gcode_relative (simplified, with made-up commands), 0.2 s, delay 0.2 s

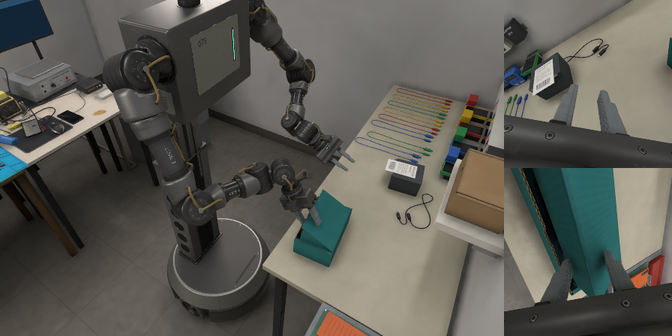R 494 -46 112, 56 -2 -83, 83 5 55, 47. L 507 273 129, 89 5 -45, -27 -74 -61, 30. Base. Camera 712 -728 997, -40 62 -68, 85 53 -2

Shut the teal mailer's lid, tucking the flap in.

T1 G91 G1 X0.0 Y-0.8 Z0.1 A0.0 B-0.3 C0.1 S45.7
T2 G91 G1 X24.4 Y41.5 Z-3.1 A12.6 B1.1 C-5.7 S30.1
